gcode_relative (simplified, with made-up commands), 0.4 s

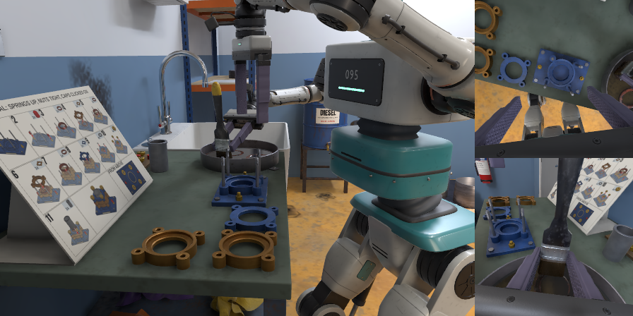R 372 -295 73, 67 61 -43, 66 -75 -4, 50. L 368 -61 203, 0 0 -100, 0 -100 0, 128. Base. Camera 648 726 331, -28 -92 -27, -95 30 -2

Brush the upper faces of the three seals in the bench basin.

T1 G91 G1 X18.9 Y-22.1 Z-1.2 A-3.1 B-2.5 C0.3 S39.7
